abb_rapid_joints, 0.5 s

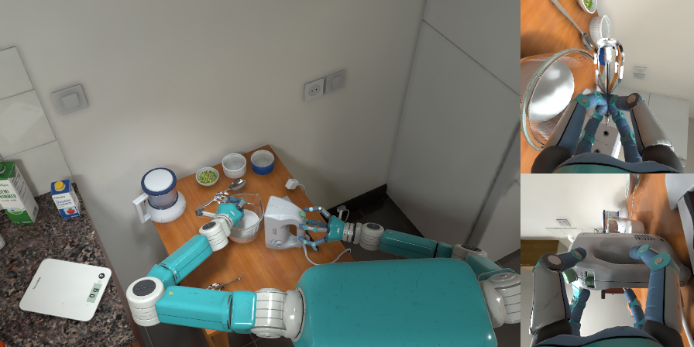R joints 47 15 -64 79 -14 9 -75, 467 155 114, 28 96 1, -67 20 -71, 80, tips 0 -46 123, 48 0 123, 0 48 123, -48 0 123. L joints 20 82 -35 118 -162 21 109, 529 365 163, 87 -31 -39, 50 59 64, 0, tips 0 6 121, 6 0 121, 0 -6 122, -7 0 122. Torso joints 393. Base. Camera -574 288 1561, 66 0 -75, -4 -100 -3
T_ROB_R: MoveAbsJ [47.2,14.8,-63.5,79.4,-14.1,8.8,-75.5], vmax, fine, tool0;
T_ROB_R: g_MoveTo 80.4;
T_ROB_R: Set_thumb [0.0,-46.0,122.9];
T_ROB_R: Set_index [47.9,0.0,123.1];
T_ROB_R: Set_middle [0.0,47.9,123.1];
T_ROB_R: Set_ring [-47.9,0.0,123.1];
T_ROB_L: MoveAbsJ [20.1,82.3,-34.7,118.0,-161.8,21.1,109.1], vmax, fine, tool0;
T_ROB_L: g_MoveTo 0.0;
T_ROB_L: Set_thumb [0.0,6.1,120.9];
T_ROB_L: Set_index [6.5,0.0,121.4];
T_ROB_L: Set_middle [0.0,-6.2,121.9];
T_ROB_L: Set_ring [-7.3,0.0,121.9];
Set_torso [393.1];
Set_base [0.0,0.0,0.0];

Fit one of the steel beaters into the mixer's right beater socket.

T_ROB_R: MoveAbsJ [47.1,14.9,-63.5,79.5,-14.1,8.8,-75.6], vmax, fine, tool0;
T_ROB_R: g_MoveTo 65.8;
T_ROB_R: Set_thumb [0.0,-38.6,122.9];
T_ROB_R: Set_index [39.1,0.0,123.1];
T_ROB_R: Set_middle [0.0,39.1,123.1];
T_ROB_R: Set_ring [-43.0,0.0,123.1];
T_ROB_L: MoveAbsJ [20.5,76.6,-32.9,118.4,-158.9,26.0,102.7], vmax, fine, tool0;
T_ROB_L: Set_thumb [0.0,-17.9,100.9];
T_ROB_L: Set_index [-27.4,0.0,87.9];
T_ROB_L: Set_middle [0.0,29.2,86.4];
T_ROB_L: Set_ring [27.1,0.0,87.4];
